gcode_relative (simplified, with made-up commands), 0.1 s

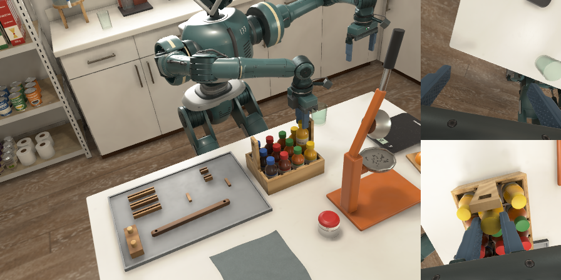R 477 37 933, 0 0 -100, 99 -16 0, 26. L 345 443 999, 0 0 -100, 0 -100 0, 110. Base. Camera 1293 -668 1720, -73 32 -61, 50 85 -15

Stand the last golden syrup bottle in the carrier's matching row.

T1 G91 G1 X-0.9 Y0.7 Z-2.0 A0.0 B0.0 C0.0 S0.0
